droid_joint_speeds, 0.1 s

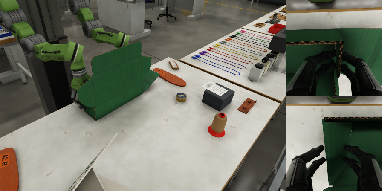R joints -11 2 39 65 137 121 57, 554 -114 55, 14 0 -99, -3 100 0, 51, tips 19 -33 146, 18 35 147, -18 33 146, -18 -33 146. L joints -4 -10 48 62 34 -107 -55, 542 166 25, 20 -1 -98, 5 100 0, 0, tips 19 13 148, 18 -1 139, -18 -7 142, -18 7 141. Torso joints 793. Base. Camera 1258 -470 663, -55 58 -60, 71 70 3

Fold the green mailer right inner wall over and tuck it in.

[0.00, 0.00, 0.00, 0.00, 0.00, 0.00, 0.00, 0.62, 0.000, 0.000, 0.000, 0.000, -0.011, -0.001, 0.000, 0.000, 0.000, 0.000, 0.000, 0.000, 0.00, 0.00, 0.00, 0.00, 0.00, 0.00, 0.00, 1.00, 0.000, 0.000, 0.000, 0.000, 0.000, 0.000, 0.000, 0.000, 0.000, 0.000, 0.000, 0.000, 0.000, 0.000, 0.000, 0.00]
